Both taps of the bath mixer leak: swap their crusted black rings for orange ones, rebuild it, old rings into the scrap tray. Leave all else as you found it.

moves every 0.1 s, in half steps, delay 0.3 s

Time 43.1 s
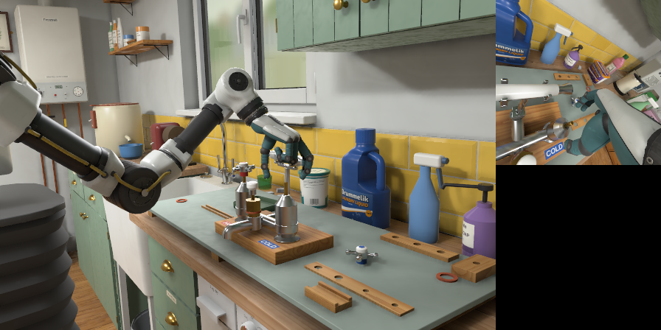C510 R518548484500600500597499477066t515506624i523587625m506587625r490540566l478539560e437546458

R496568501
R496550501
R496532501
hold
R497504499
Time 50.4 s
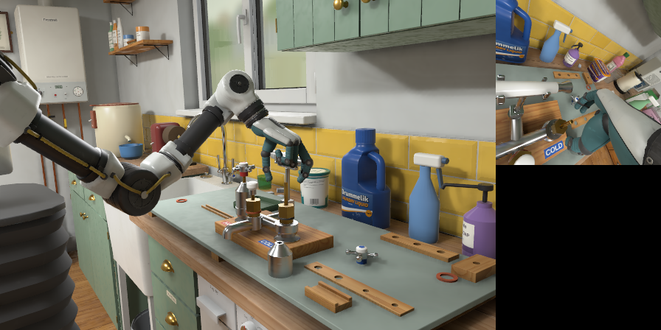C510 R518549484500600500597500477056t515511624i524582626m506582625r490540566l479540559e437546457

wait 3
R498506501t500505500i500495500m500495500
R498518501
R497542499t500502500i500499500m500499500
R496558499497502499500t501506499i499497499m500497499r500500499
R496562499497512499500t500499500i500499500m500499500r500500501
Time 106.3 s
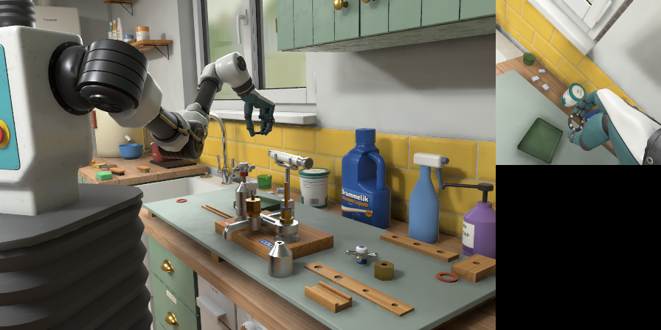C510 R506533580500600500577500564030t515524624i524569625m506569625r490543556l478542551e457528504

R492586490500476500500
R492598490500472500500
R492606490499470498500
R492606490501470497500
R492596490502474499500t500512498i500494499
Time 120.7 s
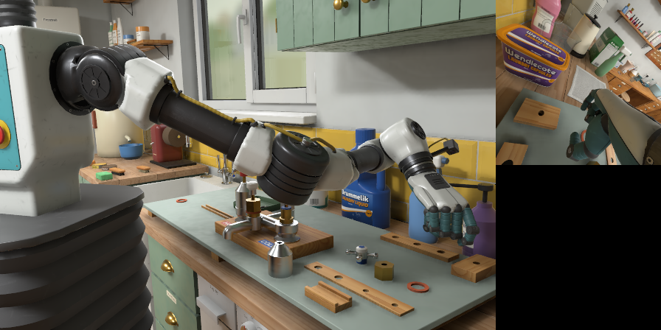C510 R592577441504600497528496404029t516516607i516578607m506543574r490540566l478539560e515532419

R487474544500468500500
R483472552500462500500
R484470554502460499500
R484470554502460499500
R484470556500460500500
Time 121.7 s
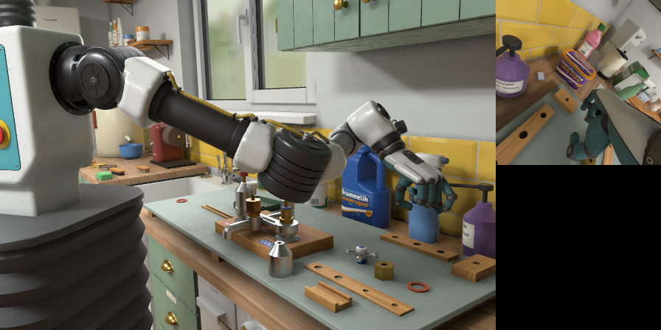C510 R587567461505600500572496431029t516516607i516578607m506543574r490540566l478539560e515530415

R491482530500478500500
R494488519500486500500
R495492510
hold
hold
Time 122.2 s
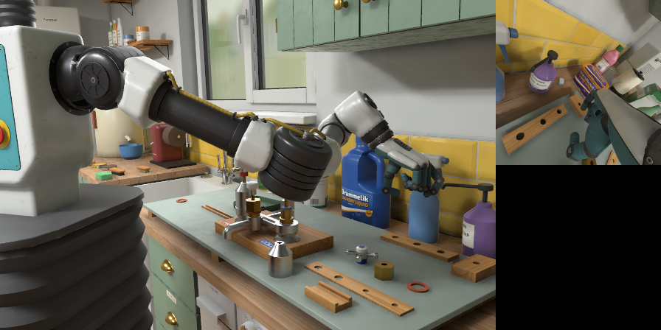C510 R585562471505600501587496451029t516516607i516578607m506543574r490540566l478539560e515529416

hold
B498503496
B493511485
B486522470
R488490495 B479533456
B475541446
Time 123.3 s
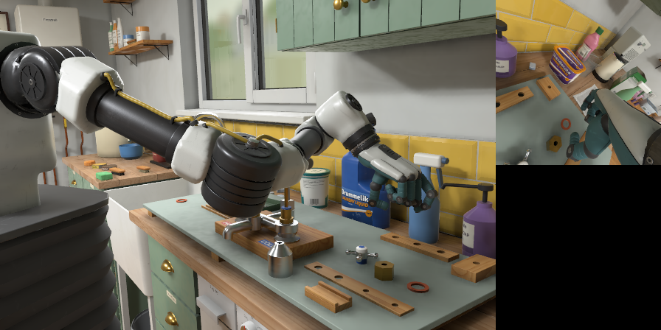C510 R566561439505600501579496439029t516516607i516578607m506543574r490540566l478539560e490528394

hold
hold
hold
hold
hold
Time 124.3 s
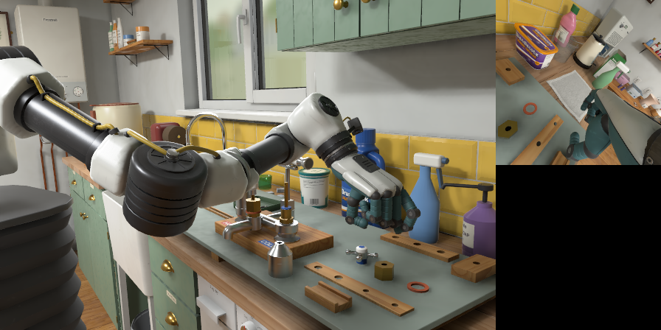C510 R551561418505600500572496431029t516516607i516578607m506543574r490540566l478539560e470529382

hold
R499498504500496500500
R504500507500492500500
R514508512500484500500
R522512516500476500500
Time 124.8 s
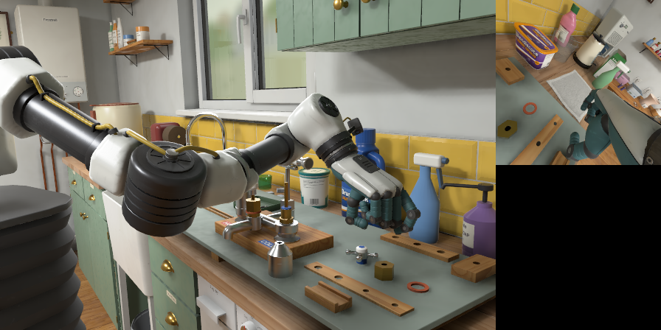C510 R552562418505600500572496431029t516516607i516578607m506543574r490540566l478539560e470529382

R528518522500468500500
R534522527499462498500
R537522528499460498500
R537524528499458498500
R537522528500458500500
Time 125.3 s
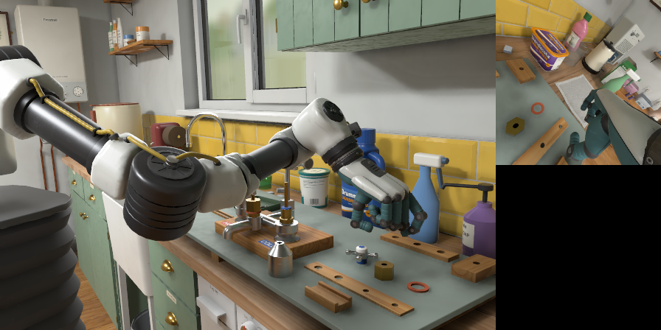C510 R556564420504600501582497442029t516516607i516578607m506543574r490540566l478539560e469532385

R537524528502460499500
R537522528502460499500
R537524528501460497500
R533520525499462498500
R526516523499468498500
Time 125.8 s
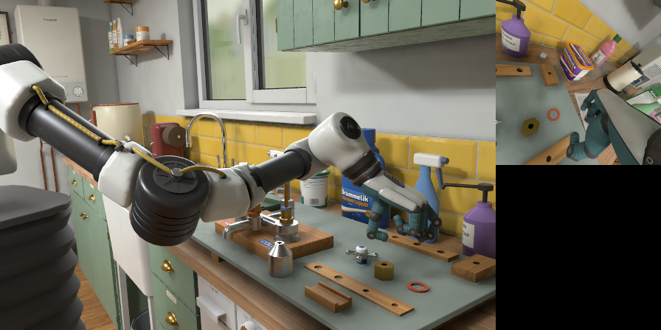C510 R565571427504600502596497473029t516516607i516578607m506543574r490540566l478539560e470536391

R518510515500478500500
R509506510500486500500
R503500503
hold
hold
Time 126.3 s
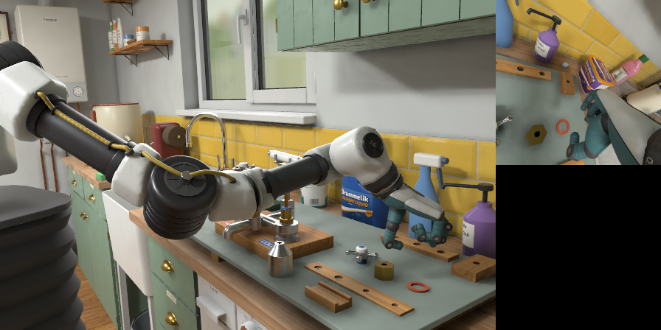C510 R573576433503600503600497501029t516516607i516578607m506543574r490540566l478539560e472537400

hold
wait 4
R499502498
R503512495
R503532495502498499500
R499550496
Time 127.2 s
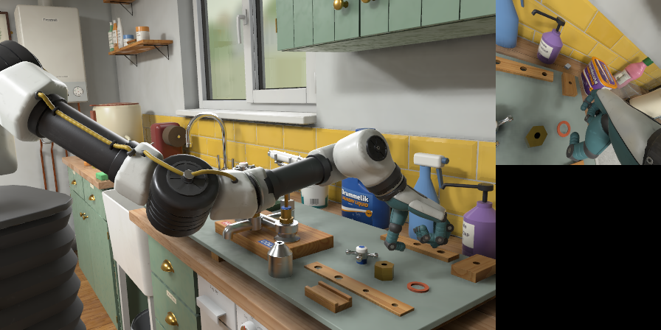C510 R574577433503600503600497503029t516516607i516578607m506543574r490540566l478539560e472537401

R496562499
R496560499
R496550501
R496538499
R496524501
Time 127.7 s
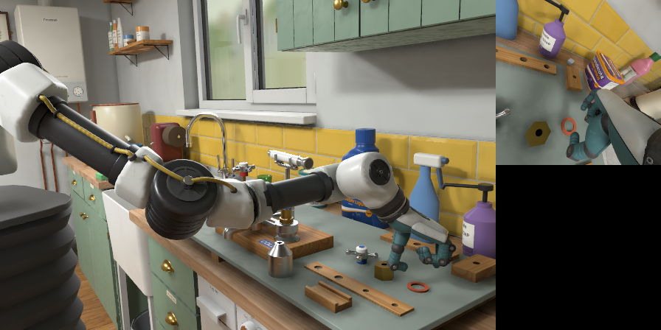C510 R575588432503600504600497504029t516516607i516578607m506543574r490540566l478539560e471539404

R497512499499500498500
R496504499
R496500499
hold
hold
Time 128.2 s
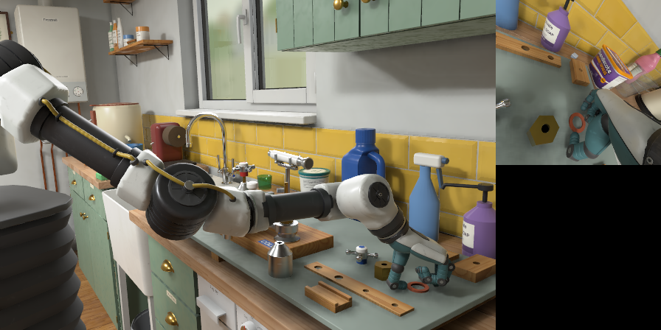C510 R575595432504600504600496504029t516516607i516578607m506543574r490540566l478539560e470541409

Rt501505500i501495501
Ri501495500
Ri500495500
Rt500503500i500495500
Rt500503500i500495500
Ri501495500
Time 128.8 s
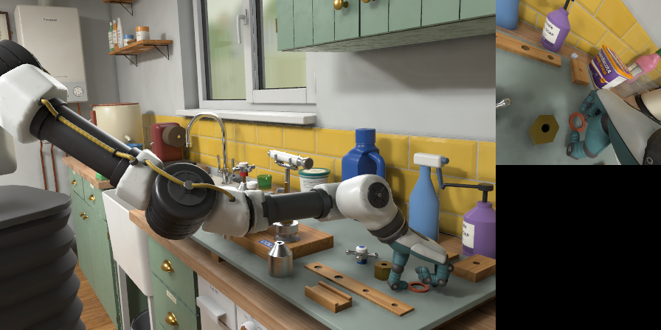C510 R575595432504600504600496504025t516519607i517574608m506543574r490540566l478539560e470541409

Rt500499500i500499500
Rt500500499i500498499m500500499r500500499l501500499
Rt500502499i500497498m500500497r500500497l501500498
Rl501500497
R496500499t500504500i501495499m500500497r500500497
Rm500500497r500500497l500500498
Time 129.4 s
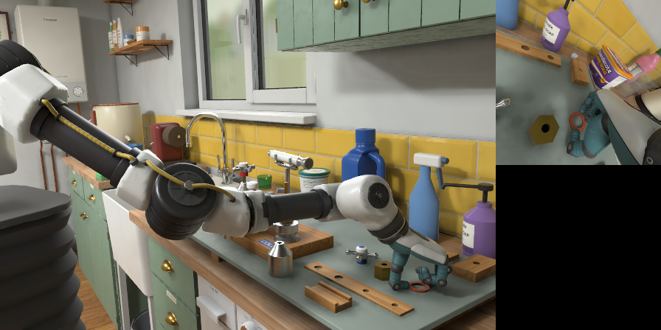C510 R575596432504600504600496504020t517521606i517569608m506543574r490540566l479539559e470541409

R496500501t500504499i501494498m500500497r500500497l500500498
Ri501493498m500500497r500500497l500500498
Rm500500497r500500497l501501498
hold
R496496501m500500497r500501497l500501498
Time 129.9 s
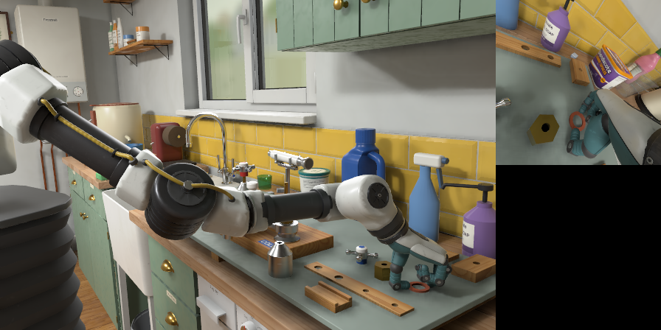C510 R575596432504600504600496504019t517522606i517570608m506544569r490540561l479539555e470541409

R496490501
R496484501
R496476501m500501498r500501499l500501498
R496470499t499505498i501493497
R496464499
R488454508r499501499
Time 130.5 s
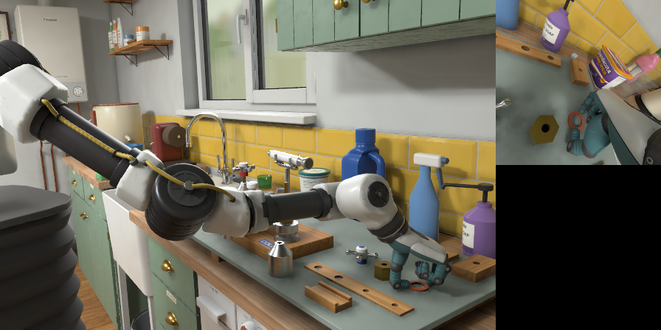C510 R575595432504600504600496504018t517523607i517568608m506544564r490541557l479541552e470541408

R476442525
R463428542
R452420553
R445412562
R442412567
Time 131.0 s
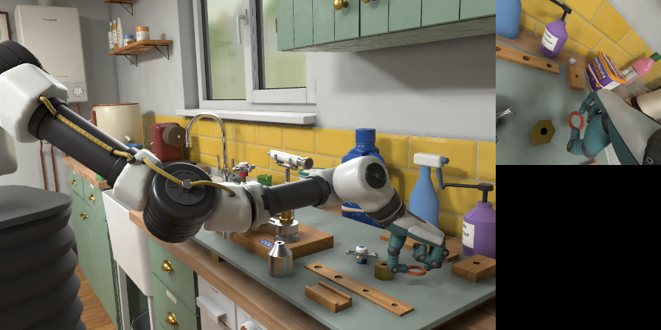C510 R573586434504600504600496504019t517523607i517568608m506545563r490542556l478542551e470541404

R444412567
R444414567
R447418564
R453428555
R462442544
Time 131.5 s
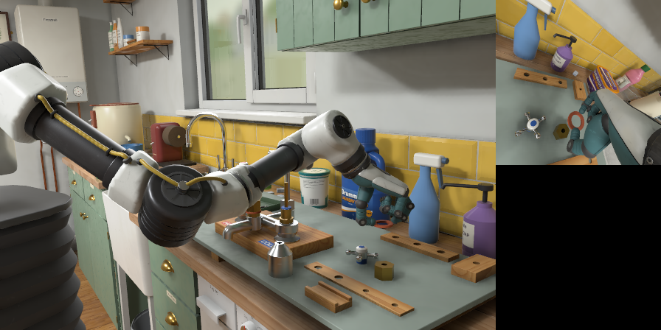C510 R562567448504600504600495504019t517523607i517568608m506545563r490542556l478542551e469541402

R474460530
R484474516
hold
hold
hold
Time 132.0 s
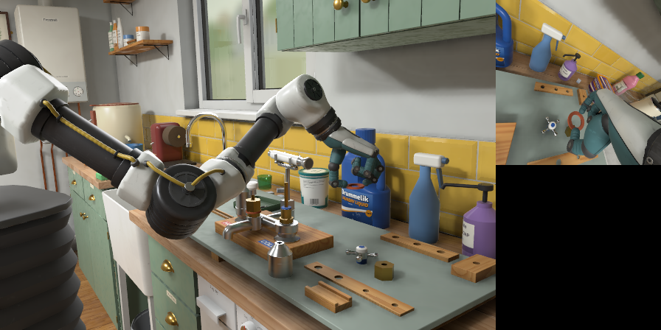C510 R552552460504600504600496504019t517523607i517568608m506545563r490542556l478542551e470542412

hold
hold
B500500495
B500500482
B500501463
B499501447
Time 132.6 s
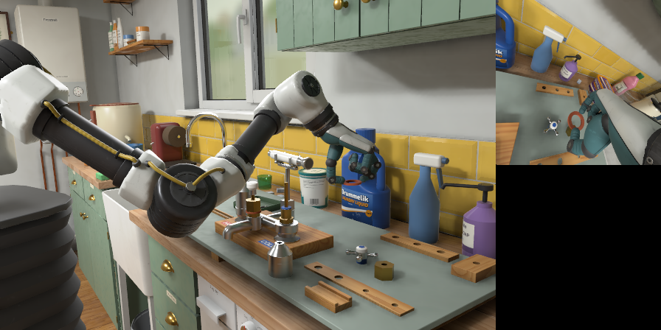C510 R551551461504600504600496504019t517523607i517568608m506545563r490542556l478542551e470542413

B499501440
B499501440
B500501449
B500501464
B500501484
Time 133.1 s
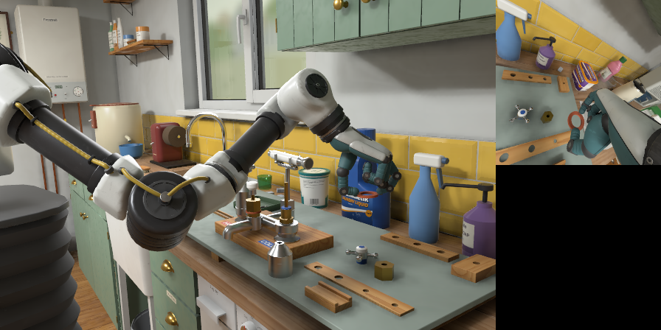C510 R552551431504600503599496488019t517523607i517568608m506545563r490542556l478542551e465542398

hold
hold
hold
hold
hold
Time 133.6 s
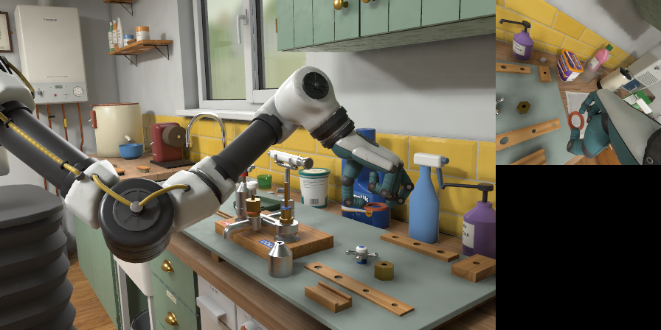C510 R550551416505600503598496480019t517523607i517568608m506545563r490542556l478542551e459542388

hold
hold
R493496511
R486496521502500499500
R476496543
R468496563504500499500
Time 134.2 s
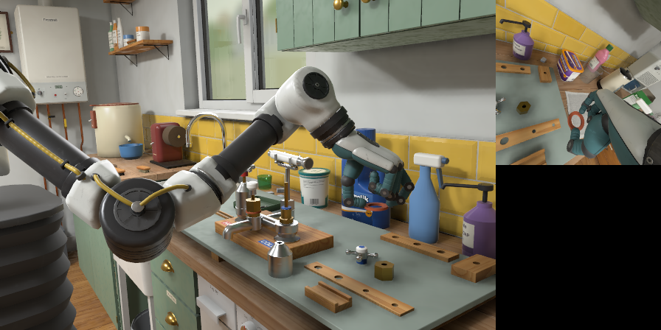C510 R550551416505600503598496480019t517523607i517568608m506545563r490542556l478542551e459542389

R458496585506500498500
R451496596508500498500
R447496603508500499500
R447498603506500500500
R447496603506500500500
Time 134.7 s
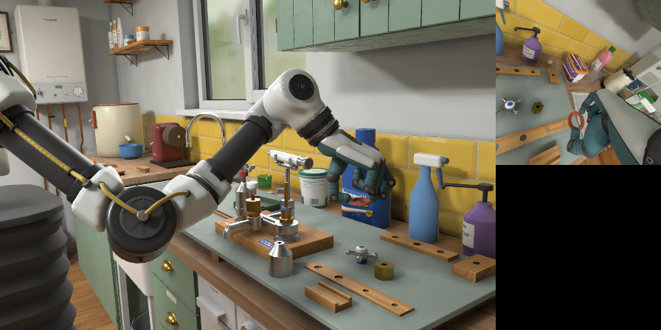C510 R545551427505600506598496480019t517523607i517568608m506545563r490542556l478542551e457547398

R447496603508500499500
R448496605508500498500
R446498606508500498500
R446498606508500498500
R449496601508502499500
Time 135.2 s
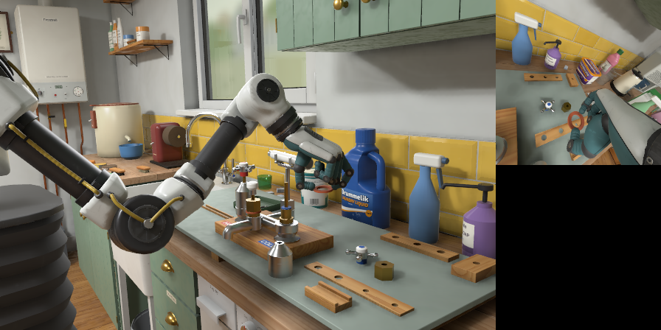C510 R533551452506599512598496479019t517523607i517568608m506545563r490542556l478542551e450553422

R452496591506500500500
R458498577506500500500
R470496556
R482496535
R490496516
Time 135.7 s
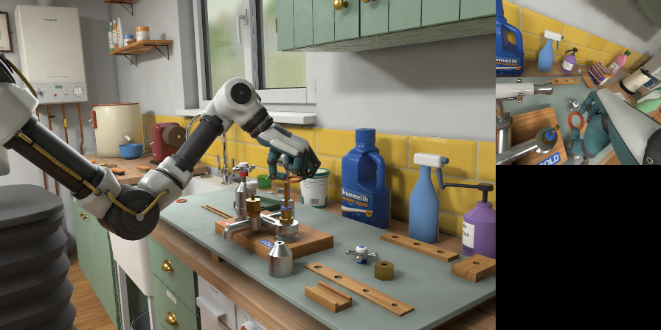C510 R521551477507598518598497479019t517523607i517568608m506545563r490542556l478542551e438554444

hold
hold
hold
hold
hold
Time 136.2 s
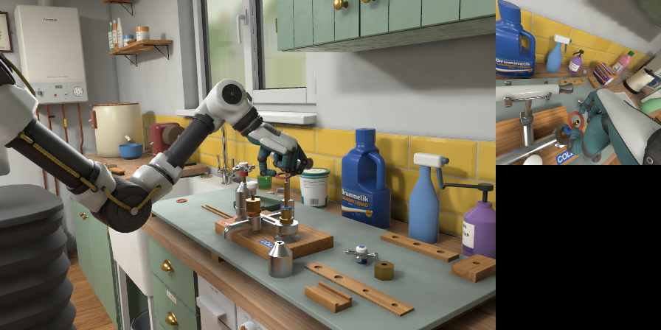C510 R518551485508598519598497479019t517523607i517568608m506545563r490542556l478542551e433553451

hold
R499500492
R501506485
R501532483502502499500t498505498r500501500
R498554492
R495568497
R496562501499500498500
R496546501
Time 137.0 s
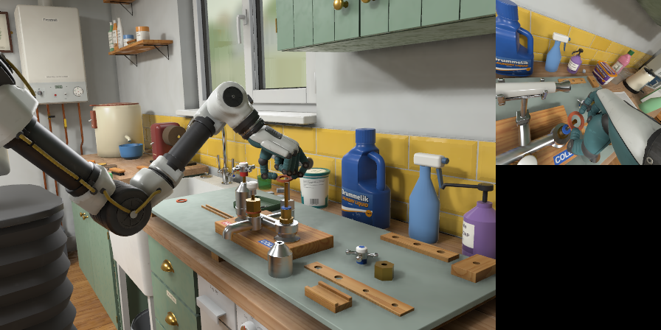C510 R518553483508598520598497478019t517523607i517568608m506545563r490542556l478542551e433554448

R498528501
R498510501
hold
hold
hold
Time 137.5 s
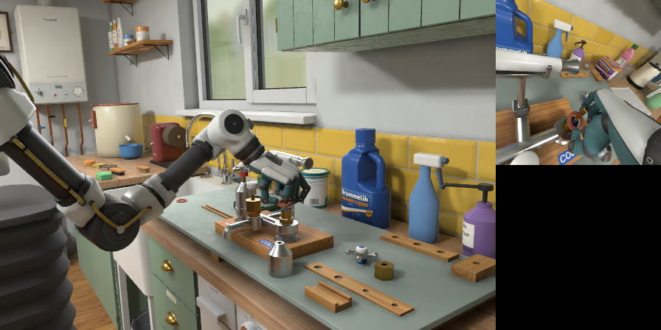C510 R518567483508598520597496478018t516523607i517568608m506545563r490543556l478542551e429559444

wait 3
R497500499
R497502499
R498504501
R499502503
R499502504
R497500505
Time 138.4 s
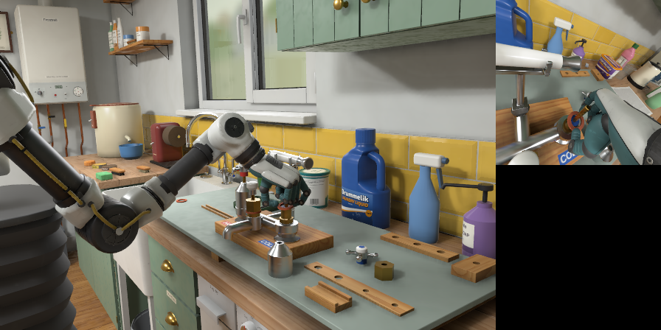C510 R518568482508598520597496478018t516523607i517568608m506545563r490543556l478542551e428560444

R497500505
R496502501
R497504499
R497506499
R497506499
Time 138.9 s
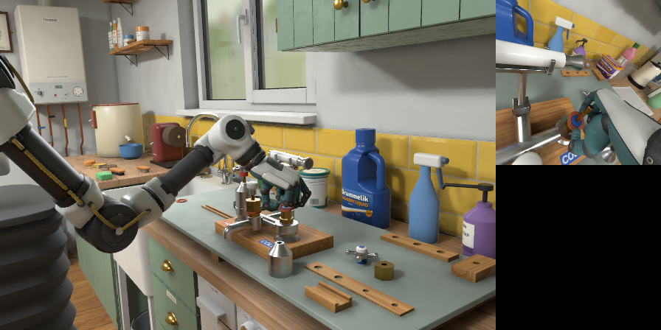C510 R518569483508598520597496478018t515523607i517568608m506545563r490543556l478542551e428560444

R496508501t501505497i501493498
R496508501
R496508501
R498508501
R498508501
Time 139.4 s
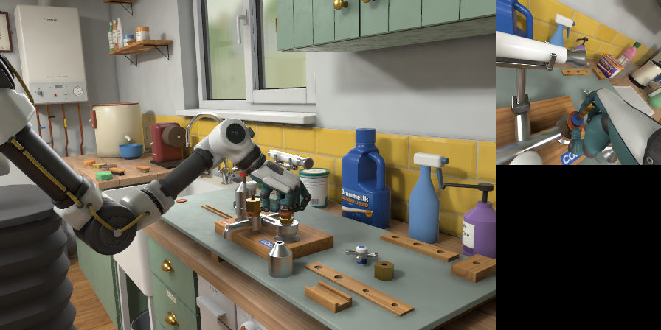C510 R518571483508598520597496478018t516523607i517569608m506545563r490543556l478542551e428560443

hold
hold
hold
Rt500503499i501494498
Rt500501499i500498499
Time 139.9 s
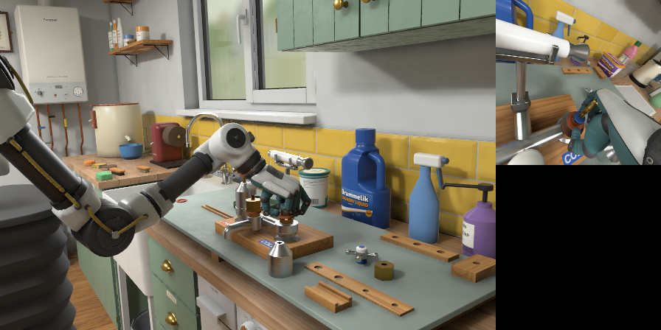C510 R518574483508598520597496478018t516524606i517569609m506545563r490543556l478542551e427561443

Rt500499500i500501500
Rt500496500i500503500
Rt498494501i499506500
Rt500497500m500499504r500499502l500499501
R496486499i500503499m500500506r500500504l501498506
R496474499m500500507r500499504l500499504
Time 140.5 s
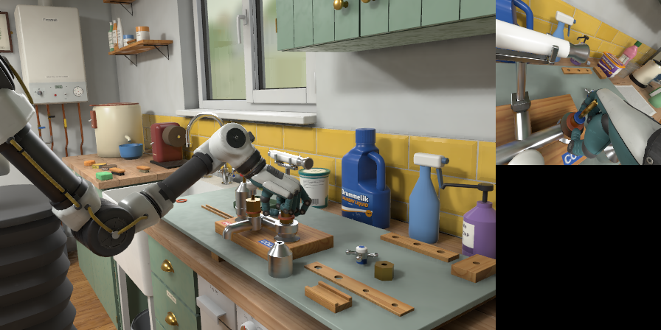C510 R518574483508598520597496478021t516521606i517571609m506545563r490543556l478542551e427561443

R498452501i500500499m500500506r500497504l500499503
R498436501m500499505r500498504l500500502
R498422501r500499505
R496418501498500501500m500500502
R496416501l501500502
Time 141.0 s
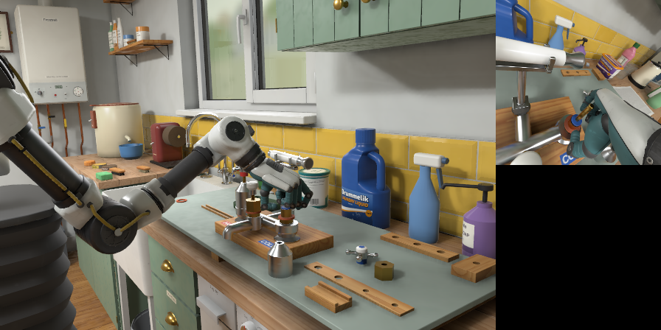C510 R518568483508598520597496478025t516519606i516575608m506544571r490540561l478540555e428560444

R501418497496500501500
R523444480495500504500
R548476459493500504500l500500501
R567514440490500503500
R575536433490500503500l500499501
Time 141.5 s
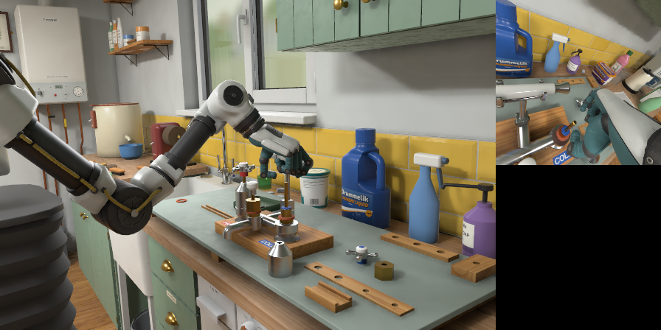C510 R519550483508598518597496478025t516519606i516575608m506544574r490540566l479540558e434553449

R576548435490500503500
R576548435490502503500
R576550435490500503500
R576548435490500503500
R578550435490500501500
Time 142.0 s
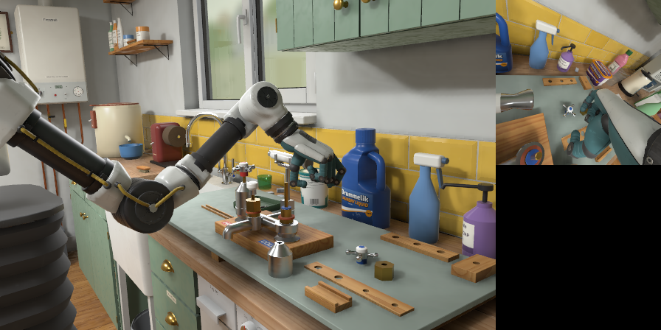C510 R536556468504599511598499478025t516519606i516575608m506544574r490540566l478539559e447550439

R576550437490502501500
R567544442492500501500
R555536450494500502500
R539524464496500499500
R525516479496500499500
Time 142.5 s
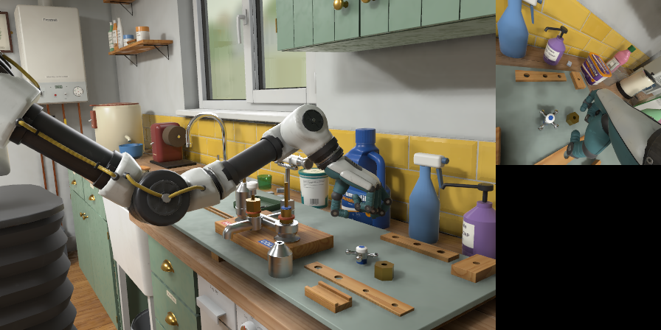C510 R554569453501600503597500478025t516519606i516575608m506544574r490540566l478539559e457545429

R510504491497500499500
R501498497
hold
hold
hold
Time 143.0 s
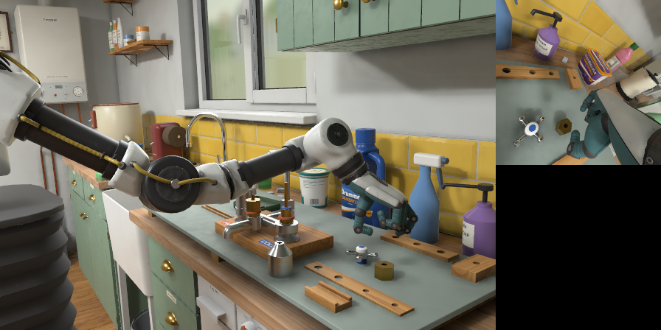C510 R562574446500600500598500478025t516519606i516575608m506544574r490540566l478539559e462539428

Rt500499501i500501502m500500501
Rt501495508i500507510m499501511
Rt501486516i501519517m498513534
Rt500475515i505526513m499544547
Rt499476508i507521505m501558537
Ri506510500m502541516
Rt499493500i503504500m502525502
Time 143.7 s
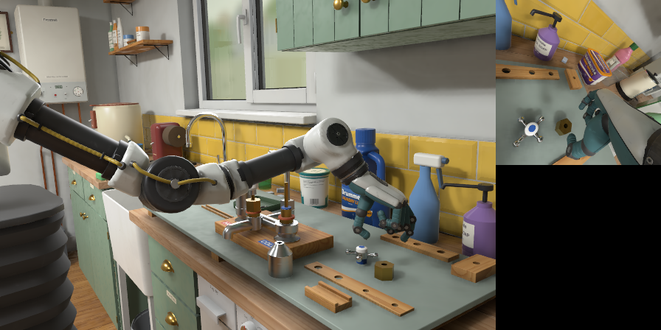C510 R562574446500600500597500478044t517510619i516590623m505549599r490540566l478539559e462539428

Rt499496499
hold
Rt500502501i500498501m500499500
R497496499500502500500t500515502i500485501m500488500
R497496499500504500500t500515502
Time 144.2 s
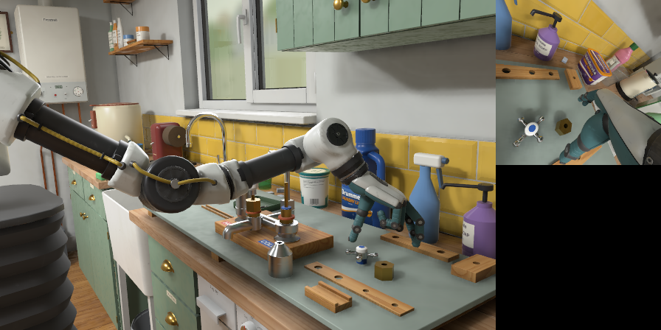C510 R562574446500600500597500478096t515488623i523606624m507605626r490540566l478539559e462539428

R499498496500512500500i500488500m500489500
R500500494500518500500i501490500m500488500
R500506494500526500500i501488500m500488500
R499512496500532500500t500501498i500489500m500488500
R497522499499530498500t500507499i500495500m500495500
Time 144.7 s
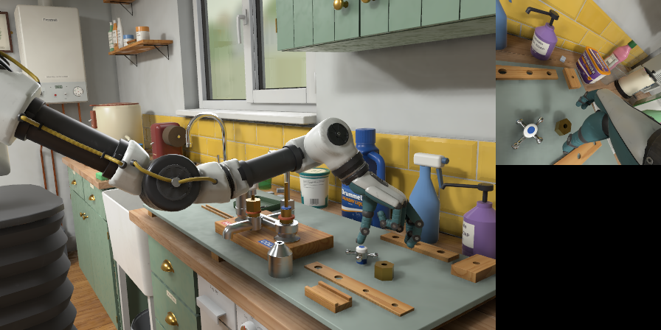C510 R563574445500600500596500473073t515504627i523590625m506592626r490540566l478539559e462538428

R496534501499522498500t500509500i500497500m500495500
R496544501500514500500t500510500
R496548499t500501500i500497500m500496500
R496542499500502500500t500505500i499496500m500495499r500500497l501501498
R496528499t500501500i500499500m500499500r500500501l501500500
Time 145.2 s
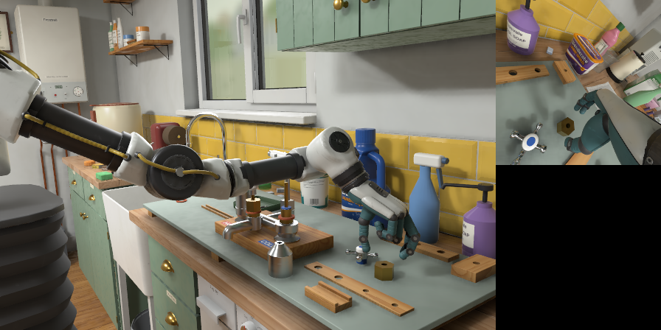C510 R563581445500600500588500453053t515511625i524578626m506579626r490540566l478539559e463534433

R496512499t500507499i500499499m500499499r500500499l501500500
R496502499t500501500i500503500m500503500r500500502l500500501
hold
Rr500500501
hold
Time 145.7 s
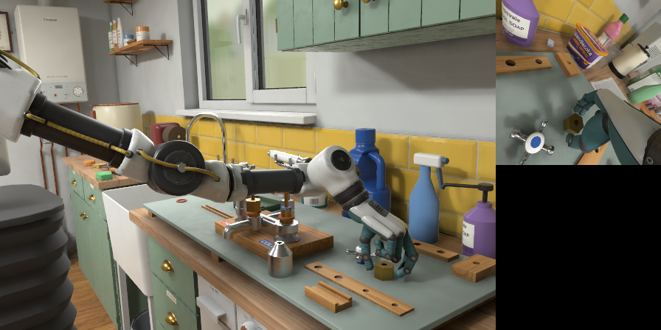C510 R563589445500600500588500452043t515517624i524575625m506575625r490540565l479539559e463533434

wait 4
Rt500506500i500495500m500495500
hold
Rt500506500i500495500m500495500
Rt500505500i500495500m500495500
Rt500505500i500495500m500495500
Rt500505500i500495500m500495500
